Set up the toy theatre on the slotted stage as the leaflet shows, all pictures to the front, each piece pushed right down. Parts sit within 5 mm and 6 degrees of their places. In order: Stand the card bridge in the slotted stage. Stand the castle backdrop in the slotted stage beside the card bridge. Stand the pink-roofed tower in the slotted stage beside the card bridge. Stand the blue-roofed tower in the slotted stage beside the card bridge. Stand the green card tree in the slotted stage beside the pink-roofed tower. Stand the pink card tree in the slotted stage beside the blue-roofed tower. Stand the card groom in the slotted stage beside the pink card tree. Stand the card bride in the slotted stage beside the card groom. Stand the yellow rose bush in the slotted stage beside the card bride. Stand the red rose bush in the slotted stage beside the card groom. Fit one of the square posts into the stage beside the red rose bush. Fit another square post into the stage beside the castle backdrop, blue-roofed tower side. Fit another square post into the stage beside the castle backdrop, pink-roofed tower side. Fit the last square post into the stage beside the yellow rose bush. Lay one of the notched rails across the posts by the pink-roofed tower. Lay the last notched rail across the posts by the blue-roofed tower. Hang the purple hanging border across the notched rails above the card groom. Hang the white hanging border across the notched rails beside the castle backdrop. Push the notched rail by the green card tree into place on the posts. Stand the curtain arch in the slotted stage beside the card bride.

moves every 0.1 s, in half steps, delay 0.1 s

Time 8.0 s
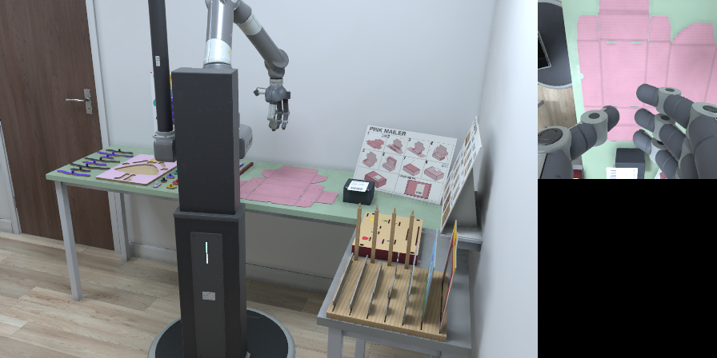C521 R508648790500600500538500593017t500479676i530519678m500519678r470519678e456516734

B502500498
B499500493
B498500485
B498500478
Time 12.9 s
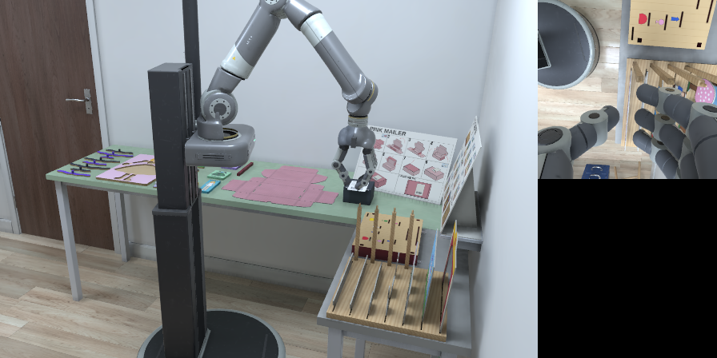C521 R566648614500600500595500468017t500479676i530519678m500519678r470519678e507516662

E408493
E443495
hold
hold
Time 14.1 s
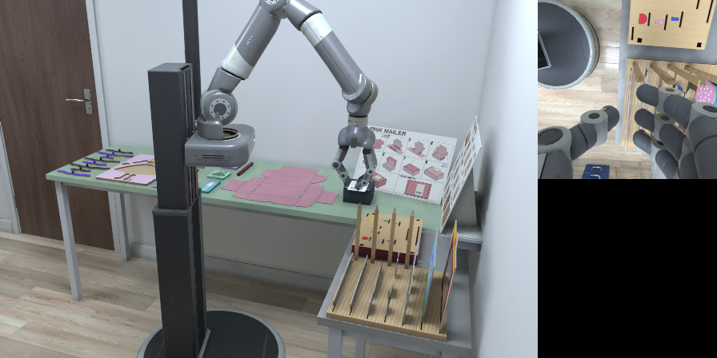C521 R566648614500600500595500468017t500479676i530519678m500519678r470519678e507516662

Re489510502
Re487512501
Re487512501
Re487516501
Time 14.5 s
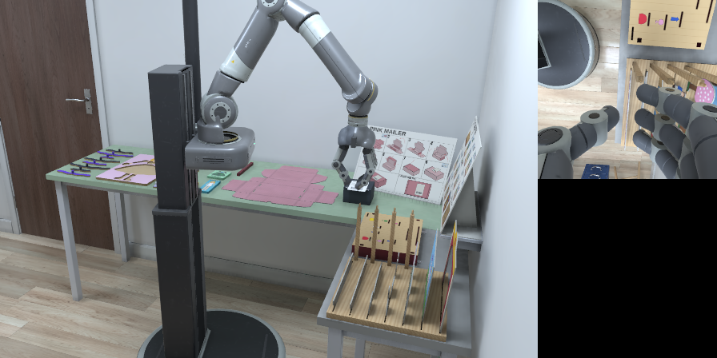C521 R566648614500600500595500468017t500479676i530519678m500519678r470519678e504519662

Re484518500
Re482520501
Re480522502
Re479524500
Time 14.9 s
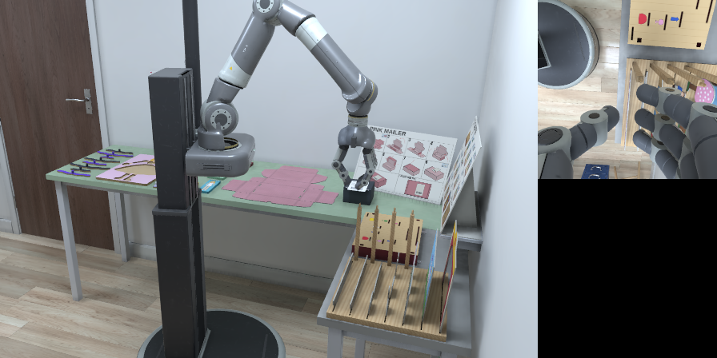C521 R566648614500600500595500468017t500479676i530519678m500519678r470519678e500523662

Re478526499
Re478528499
Re479530500
Re479530500
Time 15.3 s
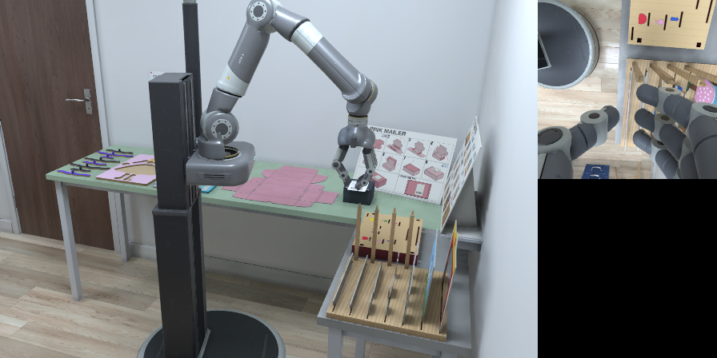C521 R566648614500600500595500468017t500479676i530519678m500519678r470519678e495529662

Re480530498
Re480530498
Re481532499
Re480534498
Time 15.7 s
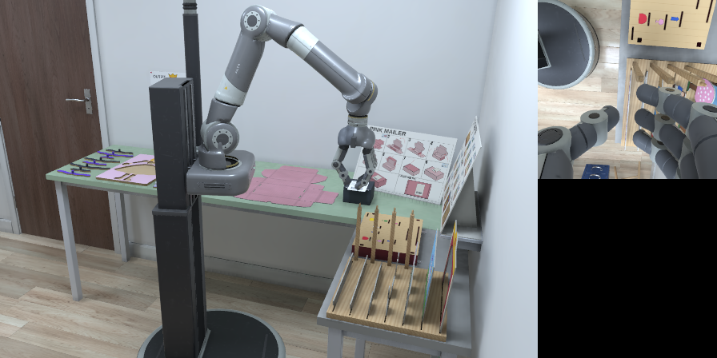C521 R566648614500600500595500468017t500479676i530519678m500519678r470519678e490536662

Re482534497
Re483534498
Re485534497
Re485534497
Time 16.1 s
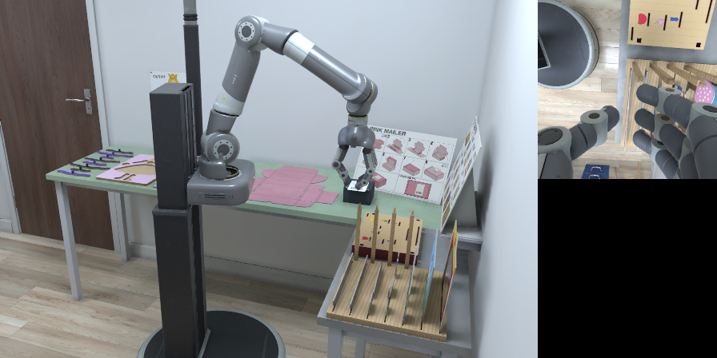C521 R566648614500600500595500468017t500479676i530519678m500519678r470519678e486544661

Re486536496
Re487536498
Re487536498
Re489536497
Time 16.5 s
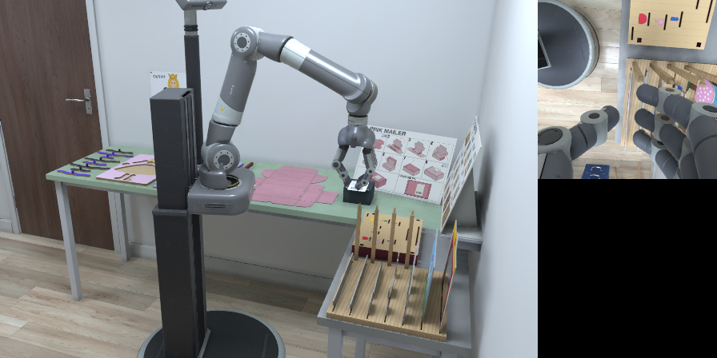C521 R566648614500600500595500468017t500479676i530519678m500519678r470519678e483551660

Re489536497
Re492536498
R500502500e495532499
Re495526499
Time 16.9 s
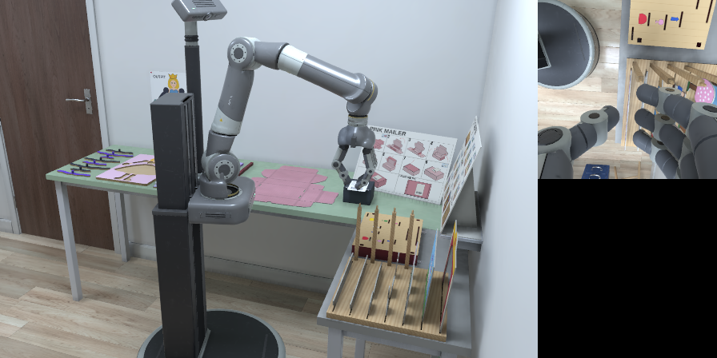C521 R566648614500600500595500468017t500479676i530519678m500519678r470519678e480559660

Re497520499
Re497516499
hold
R500502500e500510500
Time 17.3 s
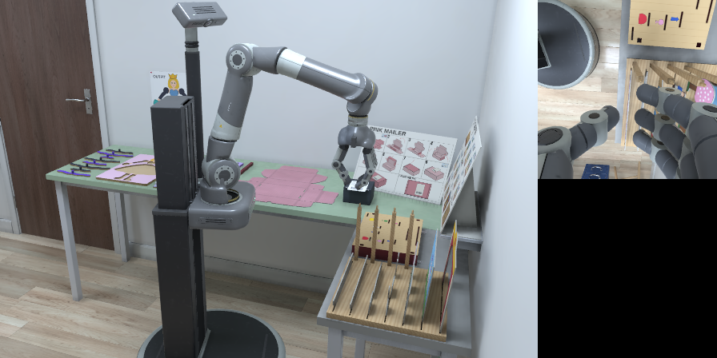C521 R566648614500600500595500468017t500479676i530519678m500519678r470519678e480563660

hold
hold
hold
hold
hold
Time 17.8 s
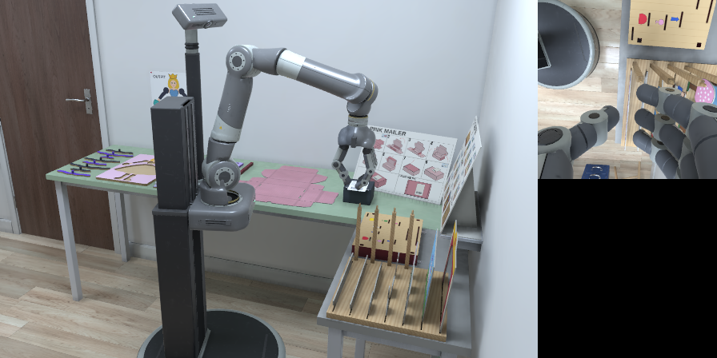C521 R566648614500600500595500468017t500479676i530519678m500519678r470519678e480563660

R500502500
R501504497
R502506496498500501500
R503508494
R504510491497500499500
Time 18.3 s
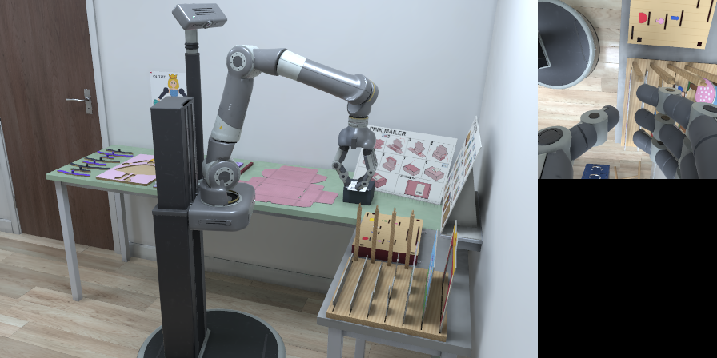C521 R566649613499600499595500468017t500479676i530519678m500519678r470519678e481564660

R505512488496500500500e505502493
R505516488497500502500e508504490
R505520485497500502500e512504493
R507522484494500501500e513504495
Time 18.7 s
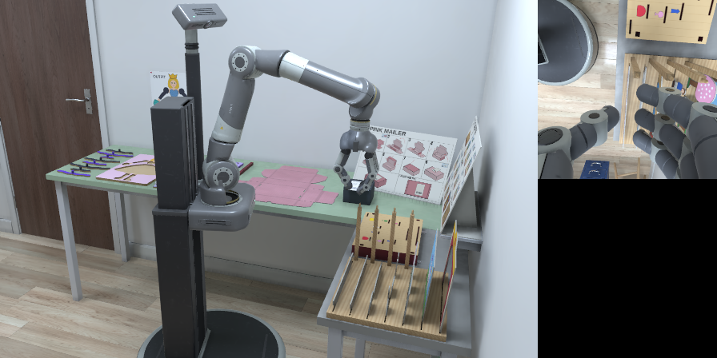C521 R567652611499600497595500468017t500479676i530519678m500519678r470519678e483565659

R508522482494500501500e512504493
R508526479494500501500e515504489
R509528476e516504488
R509532476496500500500e515506486
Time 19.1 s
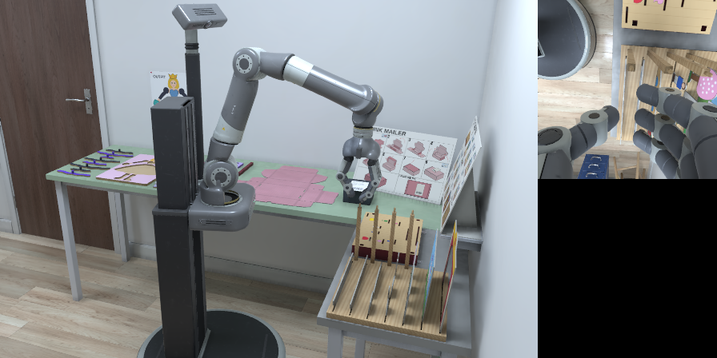C521 R569658606497600493595500468017t500479676i530519678m500519678r470519678e487566656

R509532476494498501500e514506485
R509534476496498500500e515506482
R509536476496500498500e514506480
R509536476496500498500e513508479
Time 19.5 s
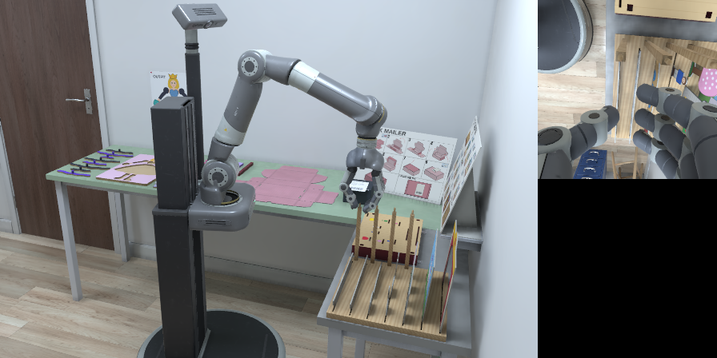C521 R571665601497599489595500469017t500479676i530519678m500519678r470519678e491567652

R509538476e514508476
R509538476497498499500e513508471
R509538476498498497500e511508471
R509536476e508508470
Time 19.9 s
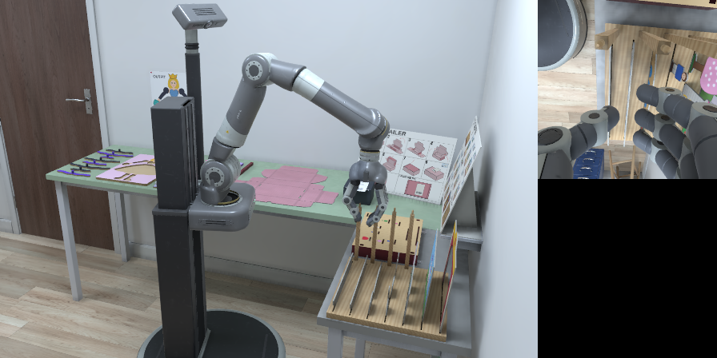C521 R573675594498599487595498470017t500479676i530519678m500519678r470519678e494569646

R510536478500500496500e506508466
R510534478500500496500e503508466
R509532481500500493500e501508467
R510530482500500493500e500508468
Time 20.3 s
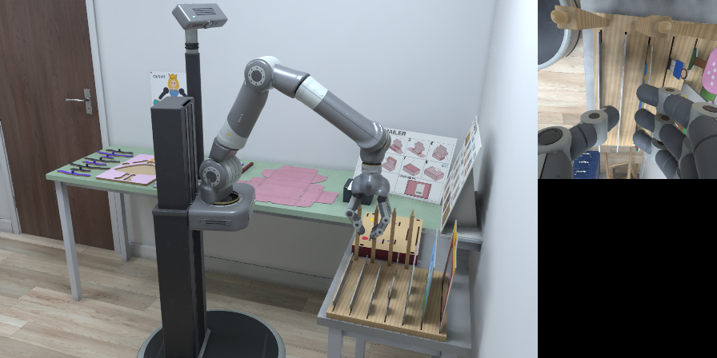C521 R575682590500599487595496470017t500479676i530519678m500519678r470519678e495571638

R511528484502500492500e499510466
R511524484502500492500e496508465
R510522485502500492500e494508466
R511520487502500492500e493508469
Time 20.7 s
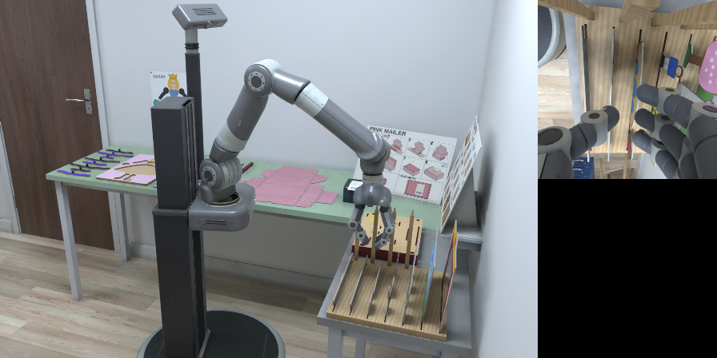C521 R578688586506599489595491469017t500479676i530519678m500519678r470519678e495573631

R511516487502500492500e492508470
R510514489504500491500e490506471
R510510489504500491500e489506474
R508508490502500492500e489506477
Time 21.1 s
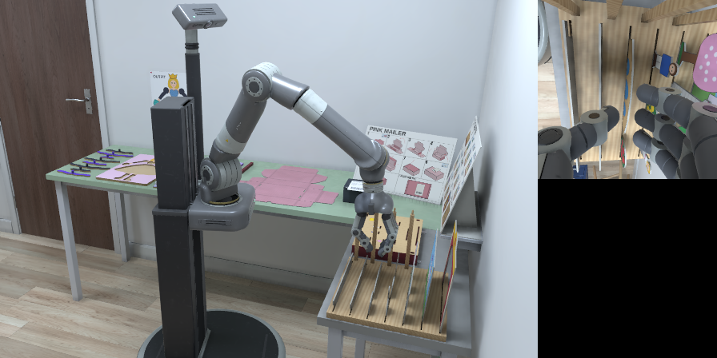C521 R581692583513599491594485469017t500479676i530519678m500519678r470519678e493575624

R508506490502502492500e488506479
R508504493500502493500e490504483
R506502494501500495500e491502484
R504502495501500495500e492502486
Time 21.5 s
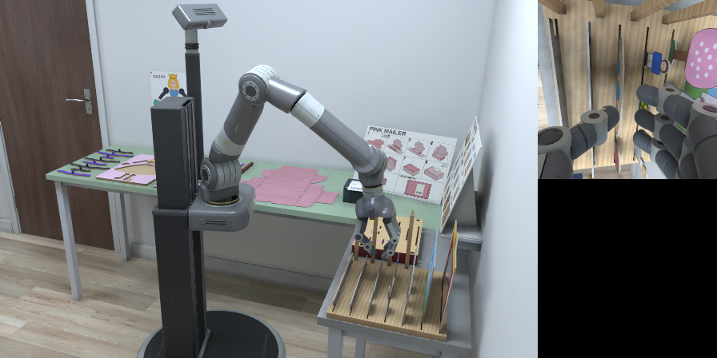C521 R583693582518598492593481468017t500479676i530519678m500519678r470519678e491576620

R504502495501500495500e494504490
R502502496e496502493
Re498502497
hold
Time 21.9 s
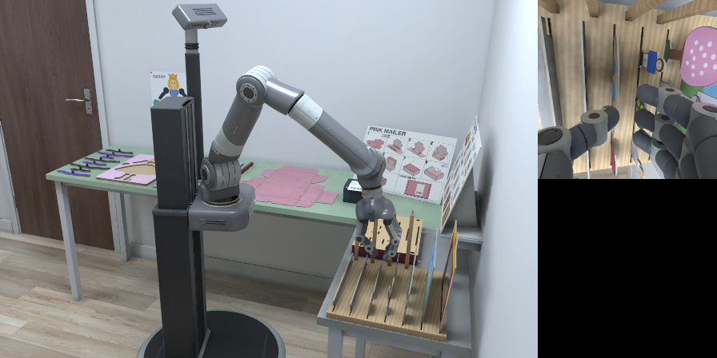C521 R584693581520598493592479468017t500479676i530519678m500519678r470519678e490577619

R500500500
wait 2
R500500500
Re493502488
Re485506474
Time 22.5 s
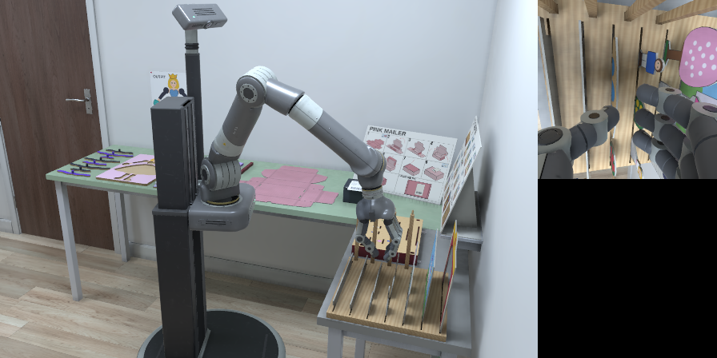C521 R584693581520598493592479468017t500479676i530519678m500519678r470519678e489577617

Re481510467
Re480514465
Re479516464
R500500500e479518461
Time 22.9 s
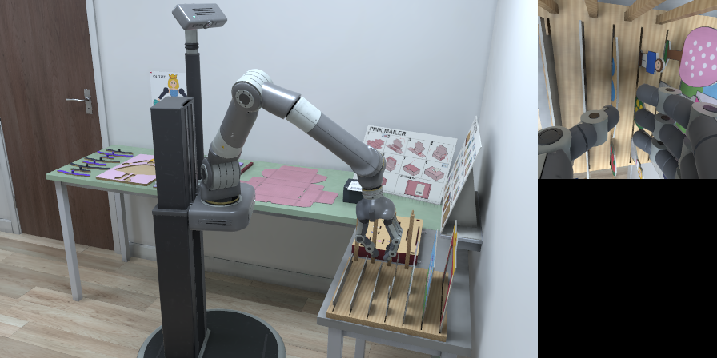C521 R584693581520598493592479468017t500479676i530519678m500519678r470519678e485580610

Re478520459
Re480522458
Re480524458
Re480528458
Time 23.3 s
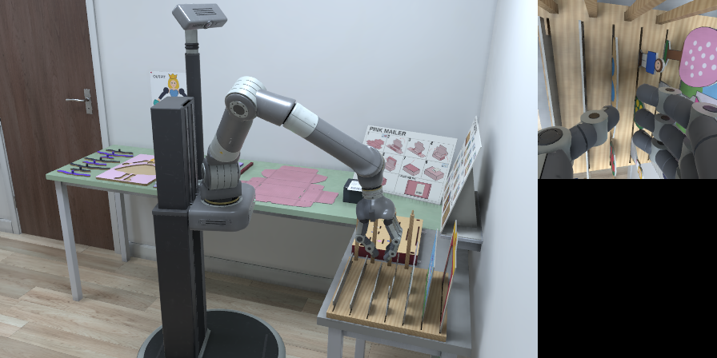C521 R584693581520598493592479468017t500479676i530519678m500519678r470519678e481585601

Re479532457
Re481536456
Re482538457
Re484542456
